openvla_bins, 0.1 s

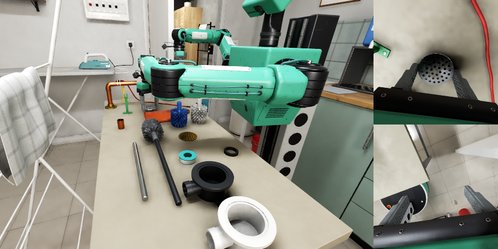R -50 -342 1150, -3 91 41, -17 -41 90, 110. L -188 -95 917, -4 91 41, 72 -27 65, 69. Camera 1139, 3 -91 -41

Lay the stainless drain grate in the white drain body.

128 128 128 128 128 128 255 130 118 119 128 124 126 144
